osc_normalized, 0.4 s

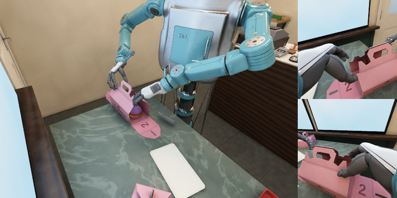R 343 -283 132, 31 64 -71, 92 -38 6, 54, tips 17 16 127, 21 82 129, 4 89 126. L 418 -99 149, -15 -51 -84, -93 37 -6, 64, tips 15 -7 124, 21 -86 126, 4 -86 126. Base. Camera 991 259 641, -71 -40 -58, -51 86 3

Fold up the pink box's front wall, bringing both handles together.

[0.001, 0.002, -0.007, -0.010, 0.004, -0.001, 1.00, 0.006, 0.154, -0.070, 0.004, -0.152, -0.053, 0.000, -0.150, -0.025, -0.179, -0.432, 0.280, 0.238, -0.040, 0.006, -0.48, -0.001, 0.018, 0.000, 0.000, -0.025, 0.000, 0.000, -0.017, 0.000, 0.000, 0.000, 0.000]
